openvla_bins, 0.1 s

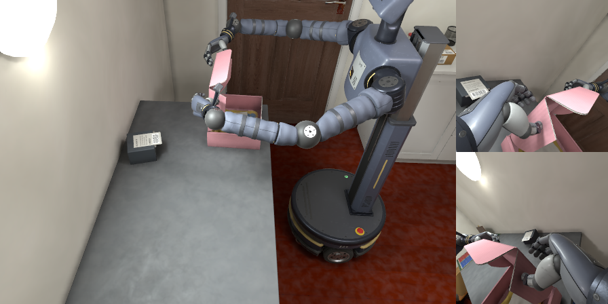R -45 -413 1583, 15 93 -33, -98 10 -16, 44, tips 15 17 124, 21 76 125, 4 76 125, -13 76 122, -27 79 109. L -73 -208 1377, 32 -28 90, 93 28 -24, 45, tips 14 -16 124, 21 -76 126, 4 -76 125, -13 -77 122, -28 -78 110. Base. Camera 1879, 1 -71 -70

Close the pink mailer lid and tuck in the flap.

128 129 127 128 128 128 116 129 127 129 128 128 128 128 128 128 128 128 128 128 128 128 129 126 129 128 128 128 116 128 128 128 128 128 128 128 128 128 128 128 128 128 128 128 128 128 128
